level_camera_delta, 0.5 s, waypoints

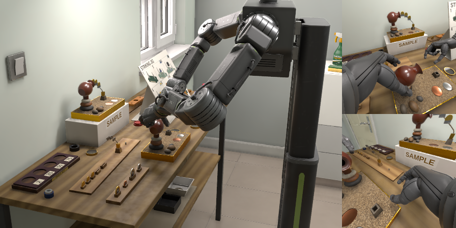R -63 654 1719, 4 76 -65, -100 1 -6, 22, tips 13 15 104, 13 63 106, 5 37 62, -8 34 55, -18 33 50. L -55 585 1534, 19 82 55, 95 -1 -32, 75, tips 13 5 105, 20 -82 106, 6 -83 105, -8 -34 54, -18 -34 48. Base. Camera 721, 0 34 94, 100 0 0

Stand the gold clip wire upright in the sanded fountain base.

R448500440518515498495t500504500i500494499m500500500r500500500l501500499 L495472435500494500499t501499500i500500500m500500500r500500502l501501501 B500500500
